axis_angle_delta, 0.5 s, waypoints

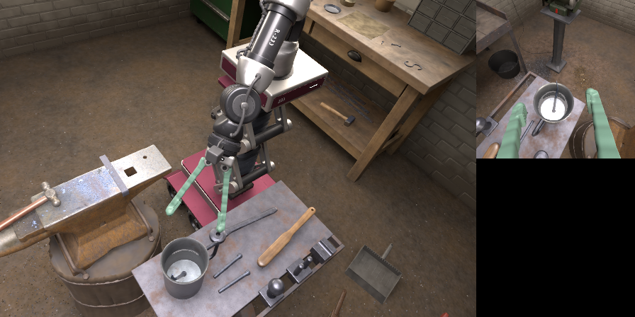R 417 -572 605, 30 -55 -78, -74 -65 17, 96. Camera 688 -790 1231, -43 49 -76, 61 78 15

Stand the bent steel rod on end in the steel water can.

done
